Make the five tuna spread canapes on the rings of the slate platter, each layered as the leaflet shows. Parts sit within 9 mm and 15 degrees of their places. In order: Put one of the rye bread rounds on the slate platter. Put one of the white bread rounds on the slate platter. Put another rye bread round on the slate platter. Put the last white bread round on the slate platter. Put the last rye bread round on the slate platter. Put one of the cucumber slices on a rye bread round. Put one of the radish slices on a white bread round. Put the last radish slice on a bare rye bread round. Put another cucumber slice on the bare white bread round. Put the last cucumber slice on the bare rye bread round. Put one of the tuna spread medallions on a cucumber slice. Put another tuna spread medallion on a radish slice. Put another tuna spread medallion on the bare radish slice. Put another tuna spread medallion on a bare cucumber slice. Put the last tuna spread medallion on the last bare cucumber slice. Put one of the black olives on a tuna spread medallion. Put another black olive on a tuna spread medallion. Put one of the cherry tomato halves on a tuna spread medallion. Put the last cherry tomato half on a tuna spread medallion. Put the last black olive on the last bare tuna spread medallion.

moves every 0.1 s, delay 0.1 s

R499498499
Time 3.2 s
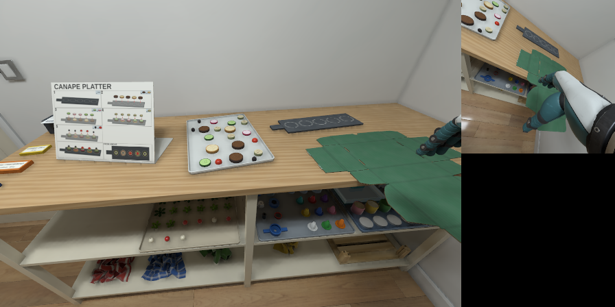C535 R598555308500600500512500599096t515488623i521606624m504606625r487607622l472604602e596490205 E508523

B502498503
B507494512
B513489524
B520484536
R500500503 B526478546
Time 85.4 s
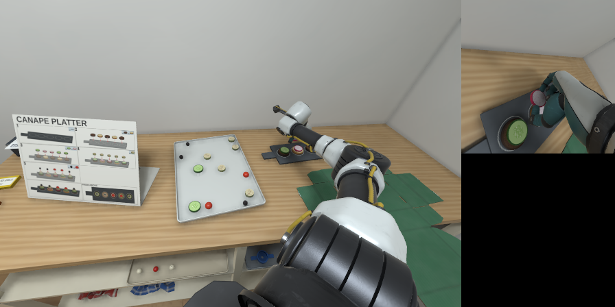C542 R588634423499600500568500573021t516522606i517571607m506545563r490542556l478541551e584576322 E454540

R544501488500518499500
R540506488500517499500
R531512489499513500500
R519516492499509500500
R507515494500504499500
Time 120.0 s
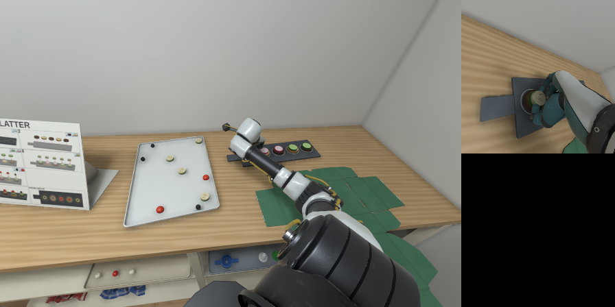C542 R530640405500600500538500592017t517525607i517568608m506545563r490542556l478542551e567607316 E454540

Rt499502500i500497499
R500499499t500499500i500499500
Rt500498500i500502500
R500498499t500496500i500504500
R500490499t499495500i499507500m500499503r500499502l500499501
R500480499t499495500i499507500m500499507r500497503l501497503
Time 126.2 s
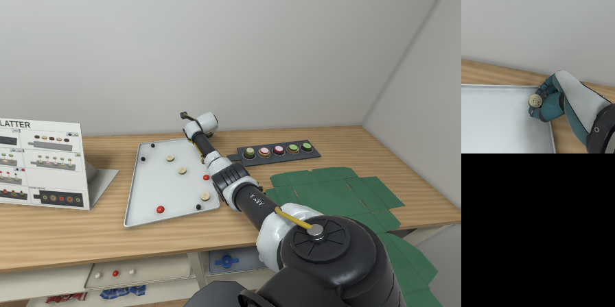C542 R467643429465594505515500599019t515522625i515568626m506543574r490541566l478539560e508599325 E454540

Rm500500497r500500497
Ri500494499m500500497l501500497
Rt500507499m500500497r500500497l500500498
R501497498m500500497r500500497l500500498
R501490498m500500497l500500498
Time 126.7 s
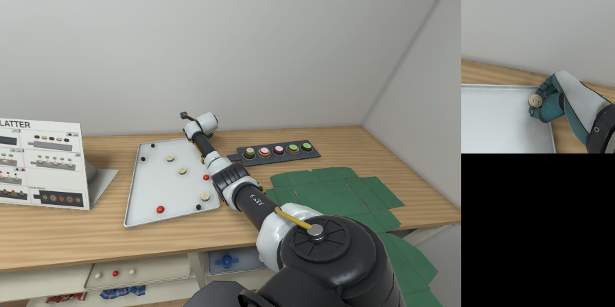C542 R467643429465594505515500599018t515523624i515567625m507544571r490540563l479539557e508600325 E454540

R503480498500499500500t500506499m500500497r500501498l500501498
R512468496500495501500t500505500i501495499
R525463493500491501500
R539468490500486500500
R546477488500483500500t501505499m500500501
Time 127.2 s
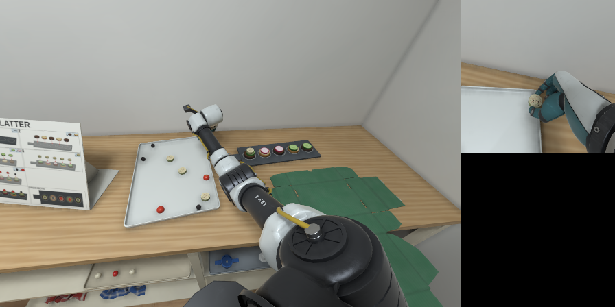C542 R472632427465593503509500600018t515523625i515567626m507544567r490541560l478541554e516602326 E454540

R550486487500481500500
R550492487500481500500
R549495487500481500500t500506499i500494499
R550496486500481501500t500507499m500500499
R550497486499481501500
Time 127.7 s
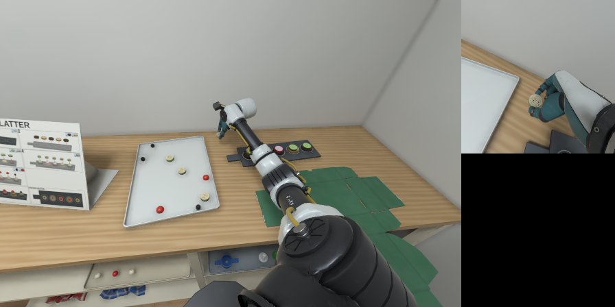C542 R499627421466594491474499597018t515523625i515567626m507544568r490541560l478541554e555599328 E454540

R550497486499481500500r500500499
R550497487500481500500i501493498
R550497487500481501500
R550497487500482501500
R550497486500482500500
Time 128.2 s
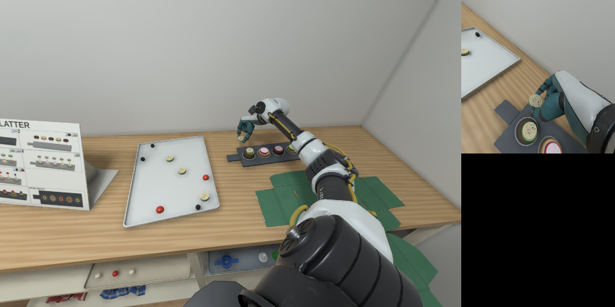C542 R525627414471594480443500582017t515523625i515567625m507544567r490541559l478541554e576581327 E454540

R548502486500482500500
R544507487500483500500
R530514489500488500500
R517517492500493500500
R506515495499496499500t501505499i501495499
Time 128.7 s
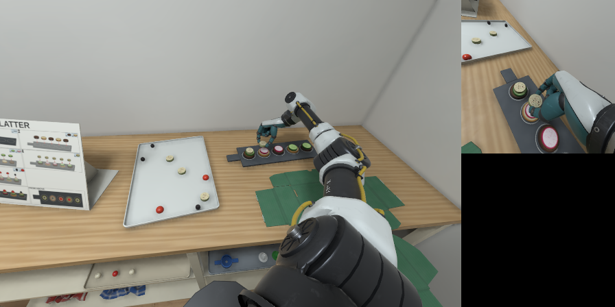C542 R546631410477594474423499564017t515523625i515567625m507544567r490541559l478541554e573579329 E454540

R501510496
R498504496r500500501
R500500496m500500501
hold
hold
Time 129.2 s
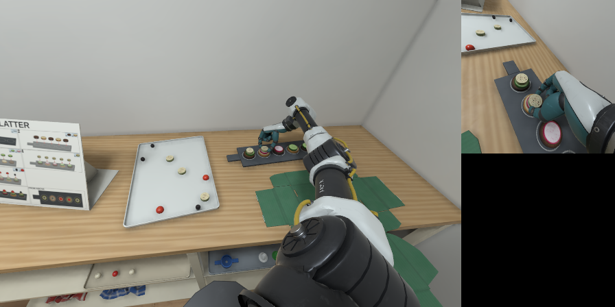C542 R547636409478594472422500562018t516523625i515567625m507544567r490541560l479541554e570581330 E454540

hold
hold
R498497496
R498497495
hold
hold
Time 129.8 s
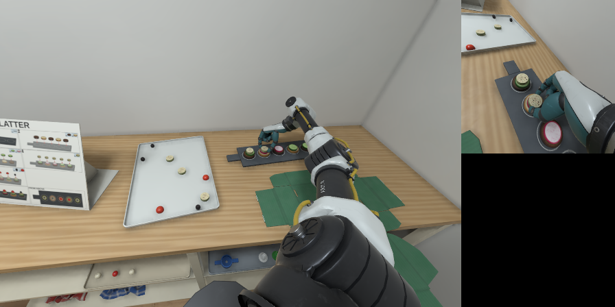C542 R547635409478594472422501562018t516523625i515567625m507543568r490541560l479541554e571581330 E454540

hold
R499498497l500500501
Rt500501500i500502501
Rt499489502i499516502m500500502r500500501
Rt500480502i499526501m499501503r500500502l500500501
Rt500469499i500532498m499501504l500500502
Rt500476497i501523496m500500505r500500502
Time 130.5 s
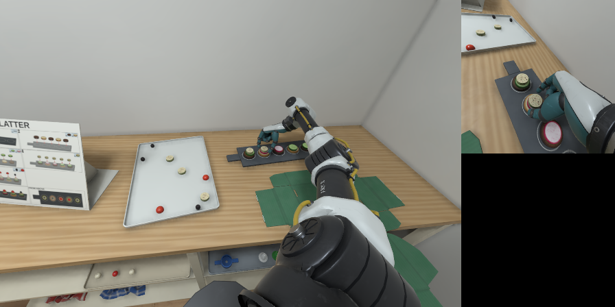C542 R547635409478594472422500562042t515508627i514588627m506544570r490541561l478541555e571581330 E454540

Rt500484497i501513497r500500502l500500502
hold
Rr499500502l500500501
hold
R499492497t500512501i500488502r500499502l501499502
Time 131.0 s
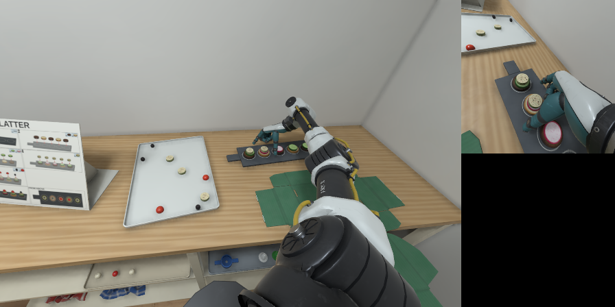C542 R547635409478594472422500562072t515488623i515606624m507544574r490541564l478540558e571581330 E454540

R497483497t500516501
R487477497502500500500t500515498i500487500l501499501
R469478496503499499500t500511493i500489492
R454483495503499498500t500512486i500488487
R446489493503499497500t500510485i501489484
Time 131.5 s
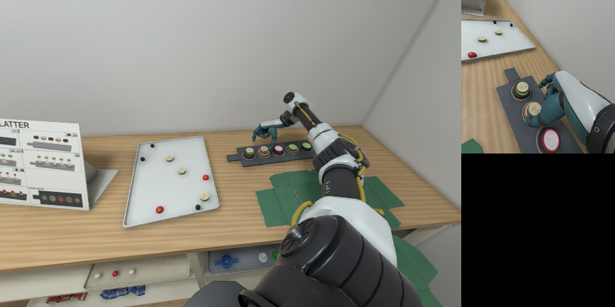C542 R538628409480594474421500562042t516508620i515586621m507544574r490540566l479539559e575579328 E454540

R444494490504498497500t501509489i501491489
R444498486505498497500t499502498i500498499m500500499
R446498481505498497500t500501498i500498498m499500500
R448498475505498497500t500502499i500498499
R452498470505498497500t501505497i501495496m500500499r500500499l500500499
